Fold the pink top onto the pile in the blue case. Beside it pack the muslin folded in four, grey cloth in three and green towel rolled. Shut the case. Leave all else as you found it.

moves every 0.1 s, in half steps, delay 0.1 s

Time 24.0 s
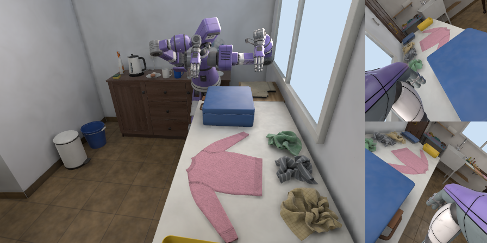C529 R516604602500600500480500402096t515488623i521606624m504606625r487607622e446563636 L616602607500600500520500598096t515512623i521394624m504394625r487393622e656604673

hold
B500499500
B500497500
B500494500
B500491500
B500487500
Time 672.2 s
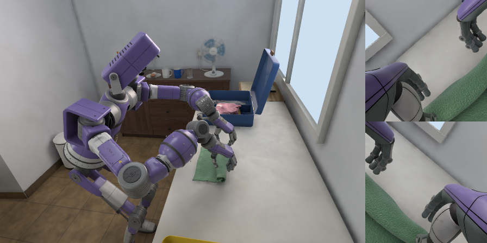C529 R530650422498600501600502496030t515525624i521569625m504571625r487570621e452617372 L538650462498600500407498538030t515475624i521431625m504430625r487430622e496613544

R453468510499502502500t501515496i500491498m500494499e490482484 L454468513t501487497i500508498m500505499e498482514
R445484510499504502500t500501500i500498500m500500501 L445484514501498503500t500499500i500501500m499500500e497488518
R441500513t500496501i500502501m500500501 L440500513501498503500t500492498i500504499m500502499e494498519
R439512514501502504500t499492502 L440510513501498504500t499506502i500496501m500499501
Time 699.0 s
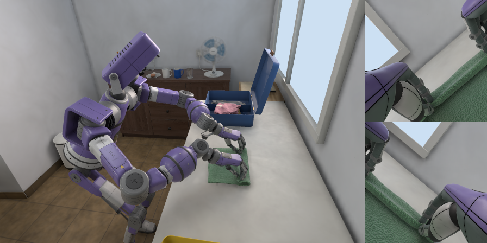C529 R548662418531595493595469493008t515536624i521560626m504559625r487559622e452625375 L557662459531595494411531533008t515464624i521440626m504441625r487442622e494622541

R500498500508500530500t500497500i500500499 L500496500506500529500t500502500i500499499m500498500
R500498500505500523500i500498500m500499500 L498498499504500522500i500501500
Rt500501500m500499500 L498498499503500511500m500501500
Li500501500
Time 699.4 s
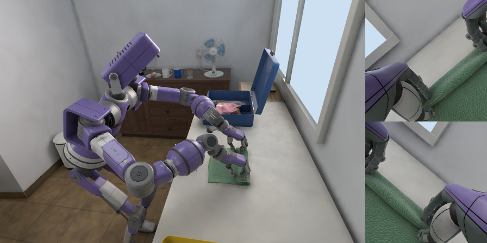C529 R547662418512599498599488492015t515531624i521562625m504562625r487562622e455621377 L556662459513599498407513534015t515468624i521438625m504438625r487438622e496618538

R500500500500500500500
hold
R500500500
L500502500
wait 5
R503498499502500513500 L503498499502500513500
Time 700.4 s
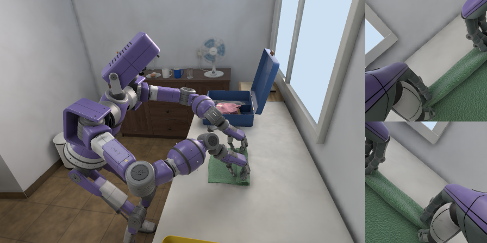C529 R547662418512599498599488492014t515532624i521561625m504561625r487562622e455621377 L556662459512599498407512534014t515468624i521439625m504438625r487438622e496618538

R505496497505500525500 L504496499503500524500
R506494500506498529500 L507496498506500529500
R506496500506498529500 L507496498506500529500
R506496500506500529500 L505494497506500529500
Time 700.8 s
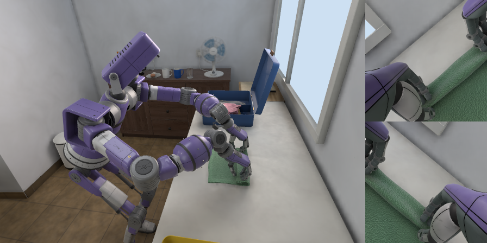C529 R547661418496600501600504493014t515532624i521561625m504561625r487562622e459618380 L556661459496600501406496534014t515468624i521439625m504438625r487438622e498616534

R506496500506500529500 L504496499506500529500
R506496500506500527500 L504498499508500530500
R504498499507500525500 L507498498506502527500
R503498499503500516500 L503498499503502516500
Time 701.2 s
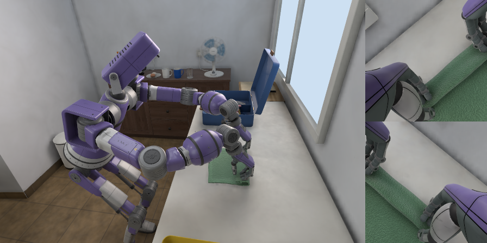C529 R548660418473596506596527494014t515532624i521561625m504561625r487562622e467613390 L556660459473596506410472534014t515468624i521439625m504438625r487438622e500611522

L500500500
L500498500
R500500500500500500500
hold
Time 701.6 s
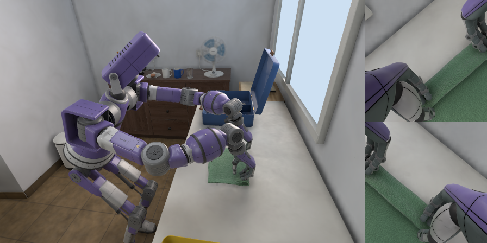C529 R548660418470595506595530494014t515532624i521561625m504561625r487562622e468613391 L556660459470595506411470534014t515468624i521439625m504438625r487438622e500611521

hold
R504500499499502502500t500501500i500498500m500498500r500497500 L504500501501498503500t500498500i500502500m500503500r500503500
R509500499500502506500t500504500i500495500m500495500r500495500 L508500500502498507500t500496500i500504500m500505500r500505500
R511502499501500511500 L511500497503500509500t500496500i500504500
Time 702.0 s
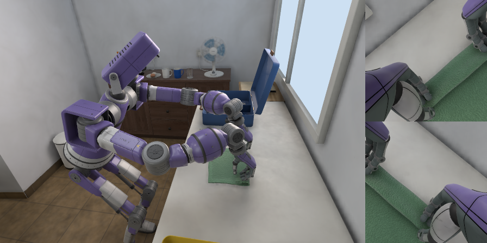C529 R548660418468595507594532493011t515534624i521559625m504559625r487559622e469612393 L557660459468595507411468533010t515466624i521440625m504441625r487441622e500610519

R509502499503500511500t500504500 L511502499503500511500t500499500i500501500m500501500r500504500
Ri500498499r500495500 L504502499t501492498i500505499m500502499r500505500
R501500498501500503500t501510497i499494498m500497499r500494500 Lt500499500i500502500m500501500r501500500
Rt500501500i500499500m499500500r500499500 L500500500500500500500t500495498i500503499m500502499r500503500
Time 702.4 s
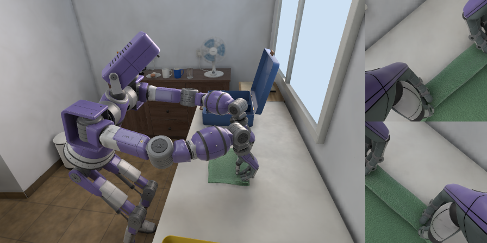C529 R549660418463593508593537494001t515539623i521554624m504556625r487553622e472610397 L558660459463593508413463533001t516460623i521445625m504444625r487446622e500609514

Rt501506498i500497499m500498499r500498500 L500500500t501489496i500506498m500504499r500503500
Rt500496502i500502501m500501501r500504500 Lt499500500i500501500m500501500r500501500
Lt500496499i500503499m500501500r500502500
Lt500505502i500498501m500497501r500496500
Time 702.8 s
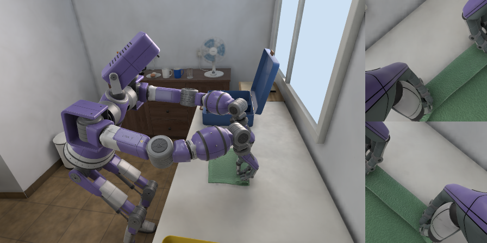C529 R549660418463593508593537494002t515538624i521555625m504556625r487555622e472610398 L558660459463593508413463533000t515458623i521446625m504446624r487447622e500609514

Rt500499500
R500500500499500496500 L500500500499500496500
R500500500497500484500e484504464 L500500500497500484500t500502501
R498500499493500475500 L497500501495500475500e501508559
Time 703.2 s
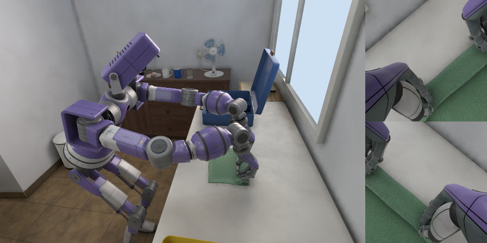C529 R550660418468594507594533494003t515538624i521555625m504556626r487557622e470611395 L558660459468594507411467533003t515462624i521444626m504444625r487444622e500610517

R496498501492500470500 L496500501493500469500
R496498501493500469500 L496498501493500469500
R496502501494500467500 L496500501494500467500
R496502501494500467500 L497500501493500469500
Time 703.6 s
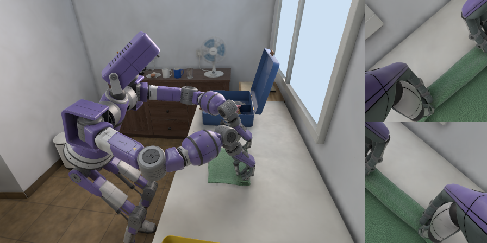C529 R550660418487599502599514493003t515538624i521556625m504556626r487557622e465613386 L558660459487599503407486534003t515462625i521444626m504444625r487444622e499612527

R496502501493500469500 L496502501492500470500
R497500501494500473500 L496502501492500472500
R497502501496500474500 L496502501494500473500
R496504501496500474500 L497502501494500473500
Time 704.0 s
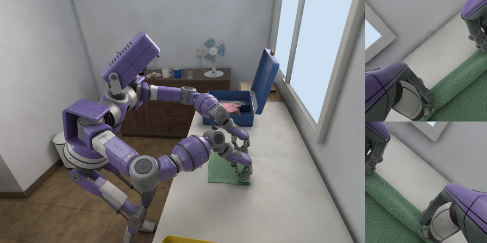C529 R550660418511599497599489492003t515538624i521556625m504556626r487557622e458619378 L559660459511599498407511534003t515462625i521444626m504444625r487444622e497616537

R496504499494500473500 L496504501494500473500
R496504501494500473500 L497504501494500473500
R496504501493500475500 L497504501496500474500e490516518
R497502501495500477500 L497502501496500478500
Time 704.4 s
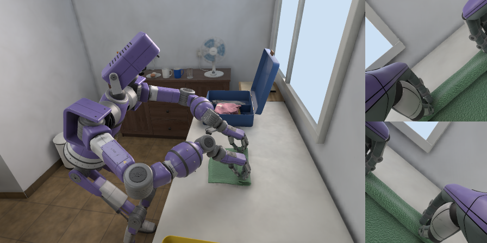C529 R550661418530595493595470493003t515538624i521556625m504556626r487557622e453624375 L559661459530595494411531533003t515462624i521444626m504444625r487444622e495620541

hold
hold
hold
hold
R503500499502498507500t500496500i500505500m500505500r500504500 L503500499501500504500t500504500i500496500m500496500r500496500
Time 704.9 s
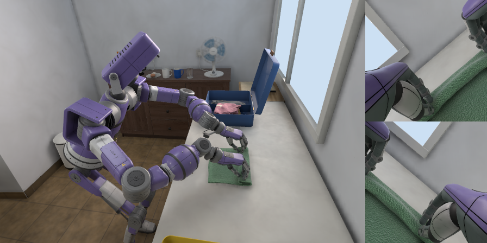C529 R550661418535593492593464494003t515538624i521556625m504556626r487557622e451625374 L559661459535593493412535533003t515462624i521444626m504444625r487444622e494621542

R504500499503498511500t500490500i500510500m500510500r500509500 L505500497501502511500t500510500i500490500m500491500r500491499
R509498499503498511500i500510500m500509500r500509500 L507500498502502513500m500491500r500491500
R509500499503500511500 L509498499501500511500i500494500r500494500
R507498498503500509500 L507498498502500507500
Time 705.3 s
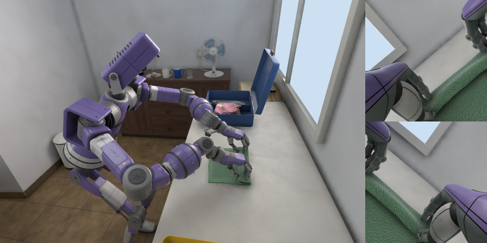C529 R551661418529596494596471494021t515529624i521565625m504565626r487565622e454623376 L559661459529596494411529534021t515471625i521435625m504435625r487435622e495619540

R507498498502500507500t500499500 L507498498502500507500t500501500r500499500
R507498498501500504500 L507498498502500507500
R506498500501500504500 L507498498
L504500499
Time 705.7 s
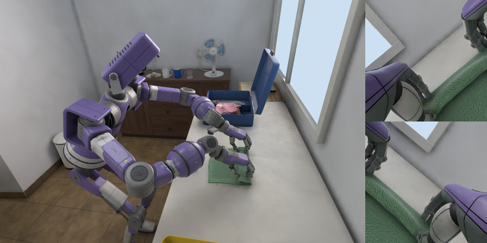C529 R552661417524597495597476494024t515528624i521567625m504566626r487566622e455622377 L561661458524597495409524534023t515472624i521434625m504434625r487433622e496618539

hold
hold
R505502497502502507500t500497500i500502500m500503500r500503500 L504500499501500509500t500503500i500498500m500498500r500498500
R510504495502502515500t500491500i500508500m500509500r500509500 L509500499503500518500t500508500i500492500m500492500r500492500
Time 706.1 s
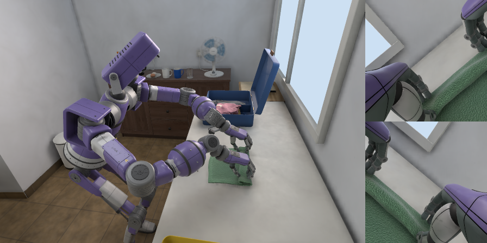C529 R552661417523597495597477494024t515528624i521567625m504566626r487567622e456621377 L561661458523597495409524534024t515472624i521434625m504434625r487433622e496618538

R512502495503502518500t500489500i500511500m500511500r500511500e521478515 L511500497505500518500t500511500i500489500m500489500r500489500
R509502497503500516500i500508500 L511502497503500516500
R509500499502500513500 L509502499502500513500
R509502499503500511500 L509502499502500513500
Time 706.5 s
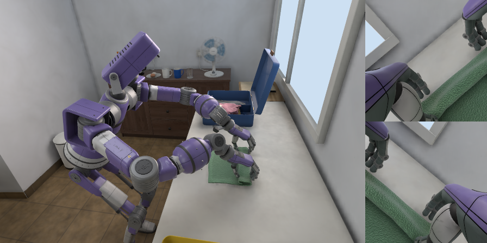C529 R554661416511599497599489492045t515517624i521577625m504577626r487578622e460618380 L563661458511599497407511535045t515483624i521423626m504423625r487423622e498615534

R509504499503500516500 L509504499505500516500
R507506498505500523500 L507504498506500521500
R507504498505500525500 L507504498505500525500
R506506500505500525500 L506506500505500525500
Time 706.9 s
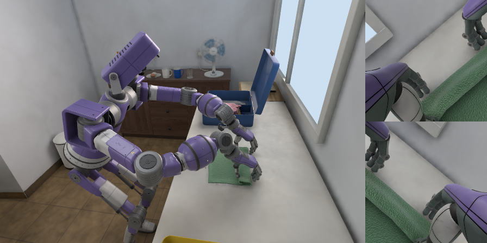C529 R555662416500600500600500492046t515516624i521577625m504578626r487578622e463616384 L564662457500600500406500535046t515484624i521423625m504422625r487422622e499614529

R506506500505500523500 L507506498505500523500
R506506500506500521500 L505506497504500520500
R503504499502500513500 L503504499502500513500
hold
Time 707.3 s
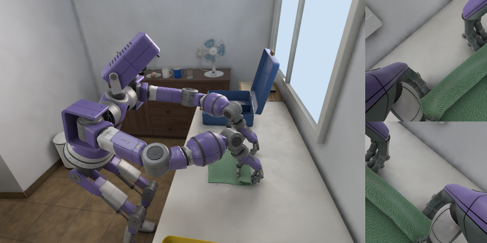C529 R556663416482598504598519493046t515516624i521577625m504578626r487578622e469613393 L564663457481598503408481535046t515484624i521423625m504422625r487422622e499612519

hold
R500500500
hold
Rt500497500i500503500m500503500r500503500 Lt500503500i500497500m500497500r500497500
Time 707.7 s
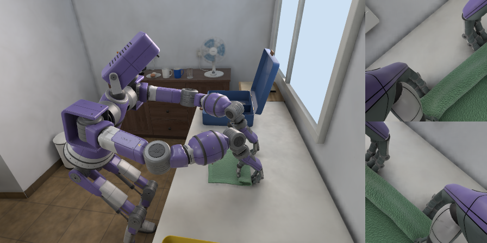C529 R556663416481598504598519493046t515516624i521577625m504578626r487578622e469613393 L564663457481598504408481535046t515484624i521423625m504422625r487422622e499612519

R495500503501500498500t500494500i500506500m500506500r500506500 L496500501501500498500t500506500i500494500m500494500r500494500
R492498504 L491500501m500495500
R489498501 L489502503501498498500
R489500501501500498500 L489502503501498498500e501496517
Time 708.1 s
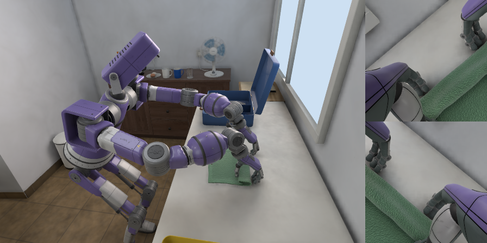C529 R555663417482598504598518493057t515511624i521583625m504583626r487584622e468613392 L563663457482598504408482535057t515489625i521417626m504417625r487417622e499612520

R489502503499500496500 L487502502501500496500
R486502504500500494500 L486500504500500494500
R484500503498500493500 L486500504498500493500
R484500503498500493500 L484500503498500493500
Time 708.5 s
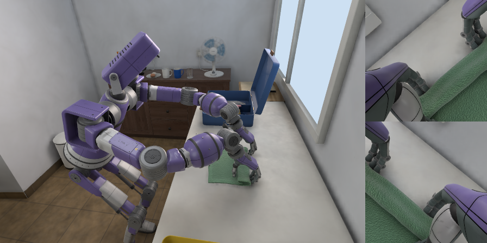C529 R552663417486599503599514493058t515511624i521583625m504583626r487584622e465615387 L560663458486599504407486534058t515489624i521417625m504417625r487416622e499612526

R484500503 L484500503498500493500
R486502504499500496500e487496481 L487502502
Re493496489 L491502501
R498500499
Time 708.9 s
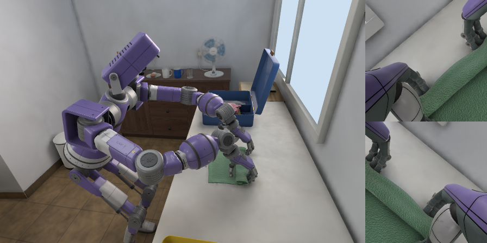C529 R549664418490599502599511493058t515511624i521583625m504583626r487584622e463615383 L558664459489599503407489534058t515489624i521417625m504417625r487416622e499613529

hold
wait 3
L502498501
hold
hold
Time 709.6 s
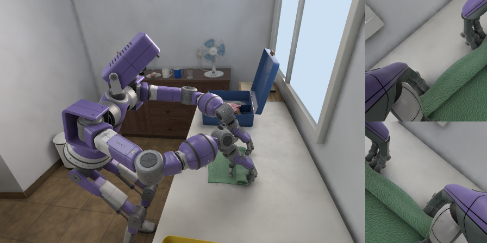C529 R549664418489599502599511493058t515511624i521583625m504583626r487584622e463615383 L558663459489599503407489534058t515489624i521417625m504417625r487416622e499613529

hold
R503500499t500506500i500496500m500496500r500496500 L504502499t500495500i500504500m500504500r500504500
R506500500499500502500t500511500i500490500m500490500r500490500 L507502498500502500500t500489500i500509500m500509500r500510500
R509500499t500512500i500488500m500488500r500488500 L508502496t500488500i500512500m500512500r500512500
R509500499501500503500t500505500i500498500m500499500r500494500 L508500496499502502500t500495500i500502500m500501500r500505500
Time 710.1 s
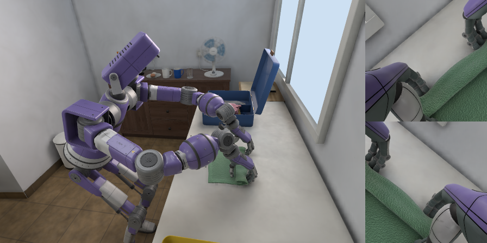C529 R550664418489599502599511492048t515516624i521579625m504579626r487579622e463615384 L559664459489599503407489534049t515485625i521421626m504421625r487421622e499613529

R509500499501500503500t501518496i500491498m500496498r500495500 L509500499t501482496i500510498m500505499r500505500
R509500499501500503500t503530490i500484496m500491497r500496500 L509500499501500503500t503469490i499517495m500509497r500505500
R509500499501500504500t503533488i500480495m500488497 L509500499501500504500t503468488i499520495m500512497
R509500497t502518493i499488497m500491498r500495500 L509500497501500504500t502483493m500509498r500505500
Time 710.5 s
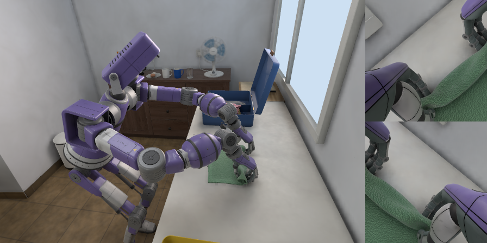C529 R552664417487599503599514493009t517541619i521563623m504568623r487570622e465615387 L561664458487599503407487535009t517459619i521437623m504432623r487431622e499612526

R509502499501500504500t500506499i499493499m500495500r500494500 L509500499501500504500t500495499i500507499m500504500r500505500
R507502498t500500501i500496499m500497500r500494500 L509500499t500501501i500504500m500502501r500505500
Rt500497502i500497500m500498500r500496500 Lt499503502i500503500r500505500
Rt499496502i500498500m500498500r500496499 Lt499504502i500502500
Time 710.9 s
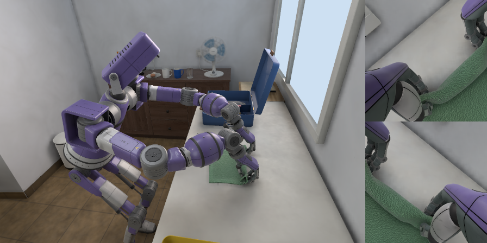C529 R553664417484599504598516493007t516541620i521562624m504565624r487563622e467614389 L562664458484599503408484535008t516459620i521437624m504435624r487437622e499612523

Rt499495502i500500501 Lt499504502m500501500r500503500
Rt499495502m500499501 Lt499504502i500500501
Rt499496502i500501501 Lt500504502m500500501
Rt500497501r500498500 Lt500503501r500501500
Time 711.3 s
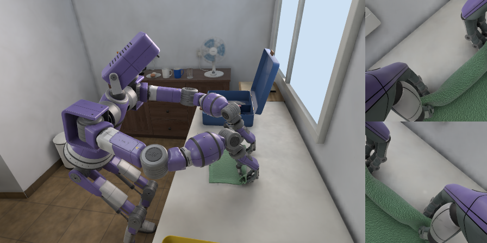C529 R553663417484599504598516493012t516536623i521562625m504563625r487560621e467614389 L562664458485599503408484535013t515465623i521437625m504436624r487440622e499612523

R500502500 Lm500501501r500502500
Ri500499500 L499502502m500501500
Rt500499501
Rt500498501
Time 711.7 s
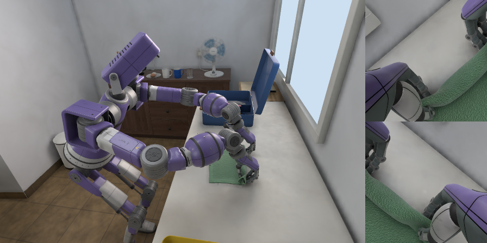C529 R553664417484599504598516493014t516534623i521563625m504563625r487559621e467614389 L562664458485599503408484535015t515467624i521437625m504437625r487442622e499612523

hold
Rt500499500m500499500r500499500
R496500501499500496500t500498500i500501500m501500500r500500501 L496500501499498496500t500502500i500499500m500499500r500499500
R489498501497500484500t500493500i500506500m500505500r500507501 L489496501498498487500t500507500i500495500m500494500r500492500
R482496503495498477500t500487500i500511500m500511500r501510500 L482494503496498478500t500512500i500489500m500489500r500488500
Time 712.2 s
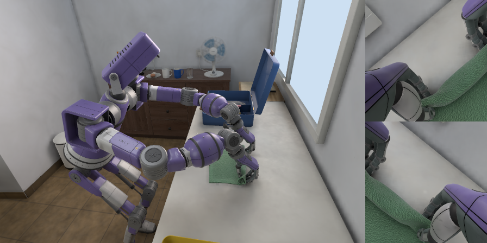C529 R553663417489599502599511492019t515531624i521565625m504564625r487560622e465615386 L562664458489599503407489534019t515470624i521435625m504435625r487439622e499613526

R480496504495498477500t500487500i500511500m500511500r501514499 L480494504495500477500t500512500i500489500m500489500r500485500
R482496505496500480500 L482496505495500482500
R484498505498500487500r500507500 L484496503497500489500
R486496504499500491500 L485498502499500491500
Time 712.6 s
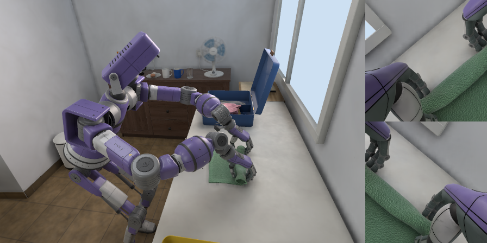C529 R549663418503600499600497493042t515519624i521575625m504575625r488574621e459618379 L558662459502600500406502534041t515481624i521425625m504424625r487425622e498614534

R487498502499500496500 L487498502498500493500
R487498502499500496500 L486500504499500496500
R485498502499500496500 L486498504499500496500
R486498504499500496500 L487498502499500496500e498496514
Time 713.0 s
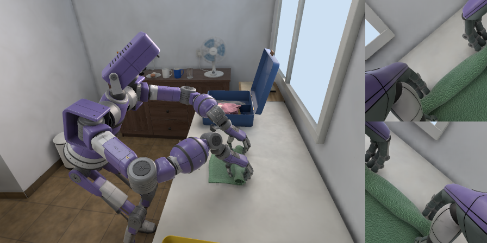C529 R547662418507600498600493493043t515518624i521576625m504575625r488576622e457618377 L556662459506600499406506534042t515482624i521424625m504424625r487424622e497615537

R486498504 L486498504499500496500
R489500503499500497500 L489498503
hold
hold
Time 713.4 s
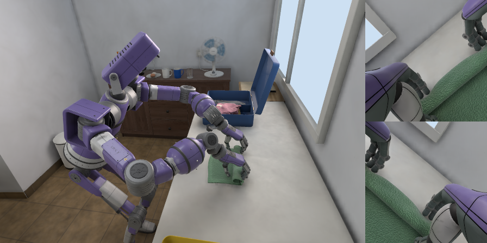C529 R544662419509600498599491493043t515518624i521576625m504575625r488576622e455619375 L553662460509600499406509534042t515482624i521424625m504424625r487424622e497615539

R500500500
hold
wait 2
R504500499502500507500t500497500i500503500m500503500r500503500 L502500501501502504500t500503500i500497500m500497500r500496500
R507500498503500511500t500496500i500504500m500504500r500505500 L506500500501502511500t500504500i500496500m500496500r500495500
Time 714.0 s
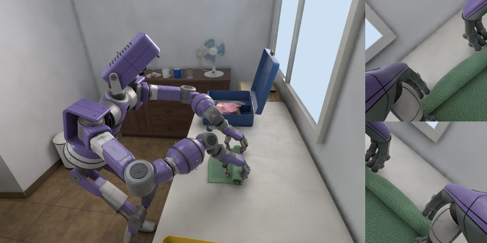C529 R544662419509600498599491493043t515518624i521576625m504575625r488576622e456619376 L553662460508600499406508534042t515482624i521424625m504424625r487424622e497615539

R507500498504500514500m500504500e515484511 L509500499502500513500
R507500498503500516500 L507502498503500516500
R506502500505500518500 L505504497503500518500
R508504500504500520500 L507506498504500520500
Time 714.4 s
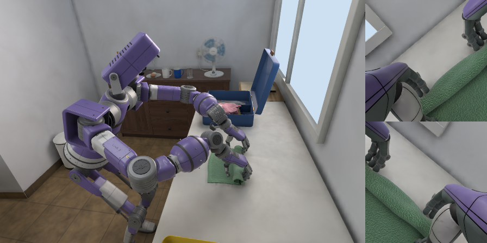C529 R545662419498600501600502493050t515514624i521579625m504580625r488580622e459616379 L554662460498600500406498535050t515485624i521421625m504420625r487420622e498613535

R509506499504500520500 L509506499504500520500
R507508498505500518500 L507504498505500518500
R496504501502500507500 L496504501
R485500502499502497500 L484502503501500498500
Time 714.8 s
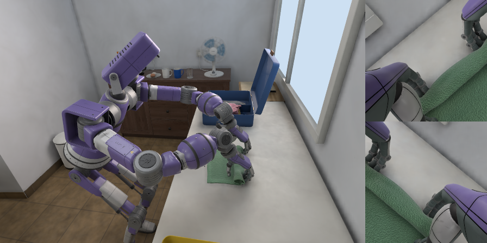C529 R546663419485599504599515493051t515514624i521579625m504580625r488580622e463615383 L555663459486599503407486535050t515485624i521421625m504420625r487420622e499612531

R478500504498500493500 L479502506499500491500
R480502504498500493500 L481502507499500491500i501500500
R489502503 L488502505
R496502501499500497500 L496502501
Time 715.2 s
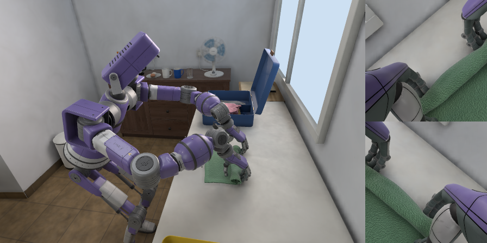C529 R542663419489599503599511493051t515514624i521580625m504580625r488580622e459616379 L551663460490599502407489535050t515486624i521420625m504420625r487420622e498613535

R500500500
R500500500500500500500
hold
R502500501t500505500i500496500m500496500r500496500 Lt500496500i500504500m500504500r500505500
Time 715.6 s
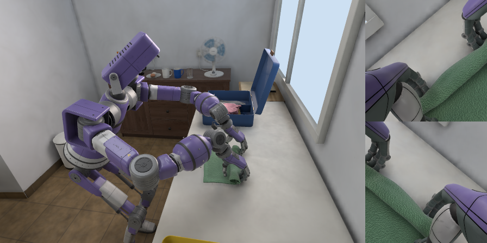C529 R542663419489599502599511493051t515514624i521580625m504580625r488580622e459616379 L551663460490599502407489535050t515486624i522420625m504421625r487420622e498613535

R504500499501500503500t500511500i500490500m500490500r500490500 L503500499499500502500t500490500i500510500m500510500r500510500
R506498500t500512500i500488500m500488500r500488500 L505500497t500488500i500512500m500512500r500513500
R507498498501500503500t500501500i500499500m500499500r500494500 L507500498501500504500t500496500i499504500m500503500r500506500
R507500498501500504500t501513497i500493498m500497499r500495500 L507502498t501488498i499507498m500503499r500505500
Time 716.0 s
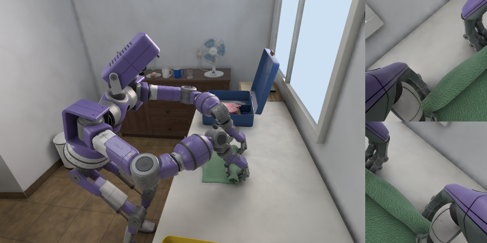C529 R543663419488599503599512493031t515524624i521570626m504570625r488569622e460616380 L552663460488599502407488535030t515476624i521431625m504431625r487432622e498613534

R507502498501500504500t502527492i500485496m500493498r500496500 L507502498501500504500t502475493i499514496m500507498r500504500
R506502500501500504500t503534487i499479494m500488497 L507500498501500504500t503467487i500519494m501510497
R507502498501500504500m500491497r500496500 L506498500501500504500t503476489i500515495m501509497r500504500
R507500498500500506500t502514494m500494498r500495500 L506500500503500505500t501486494i500512497m500506499r500504500
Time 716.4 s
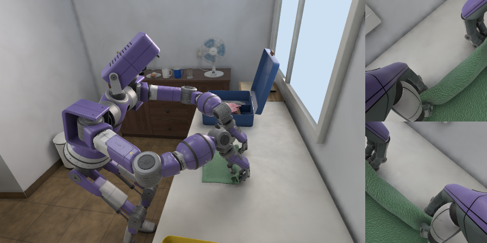C529 R545663419485599504599516493004t516543620i520561623m504563623r488565622e462615382 L553663460485599503407485534005t517458620i521439623m505437623r487436622e499613532

R507500498502500507500t501509497i500491498m500496499 L509502499502500507500t500492497i499509498m500504500r500504500
R507500498503500505500t500503499i500494499m500498500r500497500 L507500498500500506500t500496499i499507499m500503500r500504499
Rt500499501i501496500m500498501r500497500 Lt499499500i499505499m500503500r500504499
Rt500497502i500498500m500499501 Lt499502501i500503500m500502500
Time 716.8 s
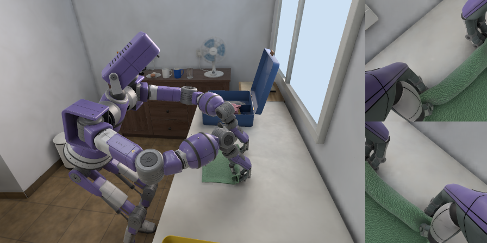C529 R546663419481598505598519493005t516541621i520561624m504563624r488561622e463615384 L554663460481598504408481534006t517460621i521440624m504439624r487440622e499613529

Rt499496502i500499500r500497500 Lt499503502i500502500r500502500
R500502500t499497502 Lt499503502m500501500
Rt499497501 Lt499503501i500501500r500501500
Rt499497501r500499500 Lr500502500
hold
Ri500500501 Lt500501500
